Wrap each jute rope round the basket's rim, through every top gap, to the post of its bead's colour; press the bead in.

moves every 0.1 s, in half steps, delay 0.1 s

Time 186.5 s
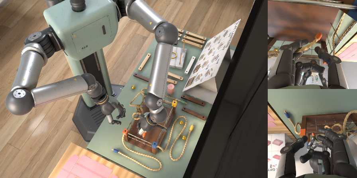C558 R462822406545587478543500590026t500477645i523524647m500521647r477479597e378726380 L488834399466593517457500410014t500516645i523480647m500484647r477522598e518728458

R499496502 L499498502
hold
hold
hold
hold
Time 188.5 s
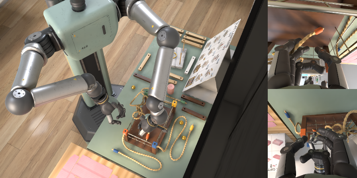C558 R462822406545587478543500590026t500477645i523524647m500521647r477479597e378726380 L489841401466593517457500410014t500516645i523459649m500484647r477522598e520734458

Li500486498
Li500491498
hold
hold
hold
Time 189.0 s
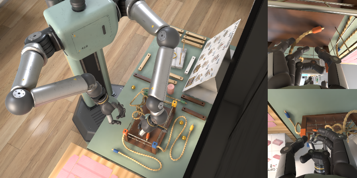C558 R462822406545587478543500590026t500477645i523524647m500521647r477479597e378726380 L489841401466593517457500410014t500516645i523443647m500484647r477522598e520734458

hold
hold
hold
L503486511
L507470519
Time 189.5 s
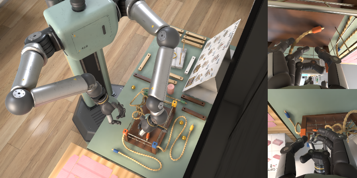C558 R462822406545587478543500590026t500477645i523524647m500521647r477479597e378726380 L489841401466593517457500410014t500516645i523443647m500484647r477522598e520734458

L510454517
L509444513
L509434507
L505434504
L503458503
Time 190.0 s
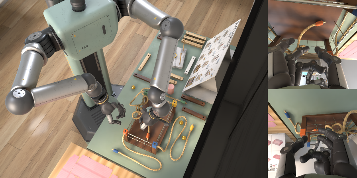C558 R462821406545587478543500590026t500477645i523524647m500521647r477479597e378726380 L491825403466593516457500410014t500516645i523443647m500484647r477522598e523723463

hold
hold
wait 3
Rt500502500m500498500
hold
hold
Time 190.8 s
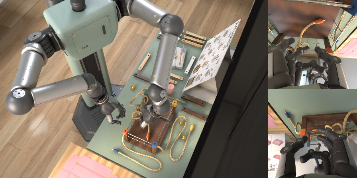C558 R462822406545587478543500590025t500478645i523524647m500521647r477479597e378726380 L491824404466593517457500410014t500516645i523443647m500484647r477522598e523722463

hold
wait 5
R520490495499468510500 L535480530499500498500
R541482488500438521500e495486503 L572462561
R551476487499426525500e521474508 L588454574499498498500
R553476488499424525500 L586458573499498498500e552476568
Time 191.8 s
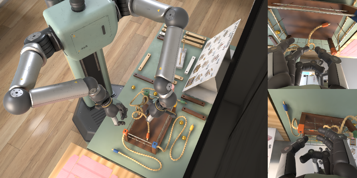C558 R469819404539592494508503600022t500479645i523524647m500519647r477479597e379723380 L503818413468593515457500410014t500516645i523443647m500484647r477522598e532716474

R554478486497422524500 L578462565499500498500e547492563
R552480485496422524500 L566466555e538498552
R551484487491422525500 L548472542501500498500
R549486487486422521500 L533480530
R551488489483420518500 L516488517
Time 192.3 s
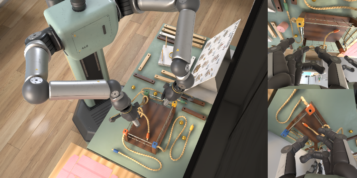C558 R482815401518598509445502584022t500479645i523524647m500519647r477479597e396716385 L519810425469594514458499409014t500516645i523443647m500484647r477522598e541714487

R551490489479420517500
R551492489479420517500e608474575 L498498501
R549498489479424515500e599480579
R529526491487452509500
R509558496495478503500
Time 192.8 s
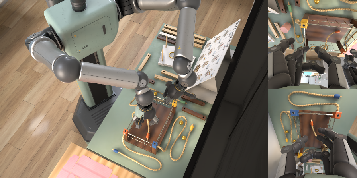C558 R495814397499600498404500527022t500479645i523524647m500519647r477479597e424709403 L521809427469594515457500410014t500516645i523443647m500484647r477522598e541713489

R497578495498494499500
R495576495
R496548499e511544489
hold
L497498503
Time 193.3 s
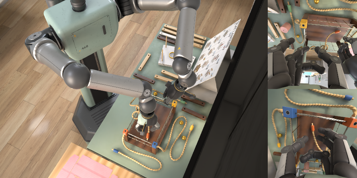C558 R496831396499600497402499522022t500479645i523524647m500519647r477479597e430719403 L521809427469594515457500409014t500516645i523443647m500484647r477522598e541713489

hold
hold
hold
L496500499
R496500499 L494500498
